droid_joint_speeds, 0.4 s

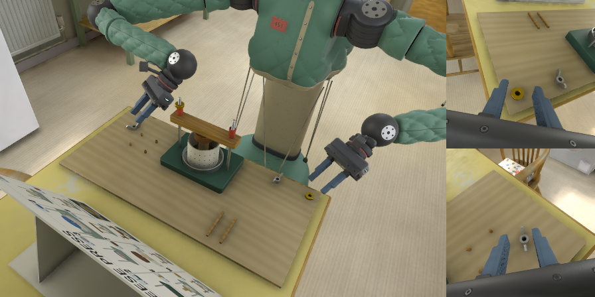R joints 70 52 -77 130 -148 105 98, 703 -249 65, 62 -37 -69, -51 -86 0, 36. L joints 63 83 -76 136 -133 39 41, 641 319 63, 69 -38 -61, -49 -87 0, 39. Torso joints 552. Base. Camera 1281 327 704, -65 -31 -69, -50 86 9

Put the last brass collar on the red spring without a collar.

[0.00, 0.00, 0.00, 0.00, 0.00, 0.00, 0.00, 0.67, -0.03, -0.04, -0.01, -0.03, -0.05, 0.00, 0.02, 0.65, 0.000, 0.000, 0.000, 0.000]
